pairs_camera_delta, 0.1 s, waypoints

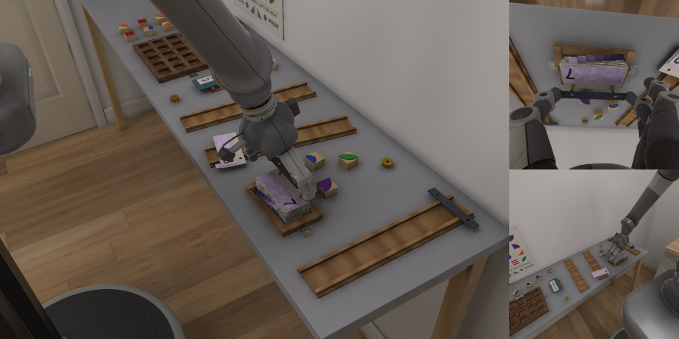R 65 4 966, 31 60 73, -49 -56 67, 114, tips 0 -70 176, 30 95 176, 0 68 179, -30 94 176. Camera 723, -7 -75 -66

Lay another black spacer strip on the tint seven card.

position x=+1 y=+0 z=+0 rotation rx=+0.2 ry=-0.2 rz=-0.1 grip=-14 thumb thumb_x=+0 thumb_y=+13 thumb_z=+1 index index_x=+0 index_y=+1 index_z=-1 middle middle_x=+0 middle_y=-19 middle_z=+1 ring ring_x=+0 ring_y=+0 ring_z=+0
